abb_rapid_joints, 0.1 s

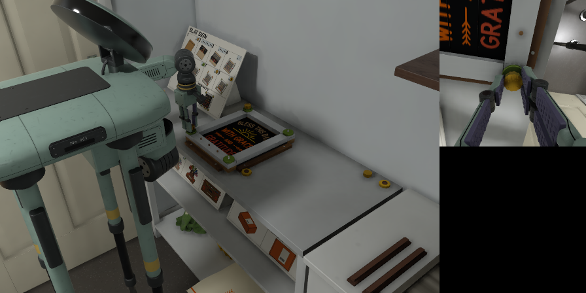R joints -108 104 64 130 63 100 54, 477 205 70, 0 0 -100, -99 -15 0, 25. Torso joints 570. Base. Camera -186 -972 848, 46 70 -55, 81 -58 -5
MoveAbsJ [-108.0,104.0,64.4,129.9,62.8,99.6,54.1], vmax, fine, tool0;
g_MoveTo 25.1;
Set_torso [570.0];
Set_base [0.0,0.0,0.0];

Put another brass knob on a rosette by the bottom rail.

MoveAbsJ [-107.4,103.3,64.3,129.7,63.0,100.6,82.8], vmax, fine, tool0;
g_MoveTo 17.7;
Set_torso [569.0];
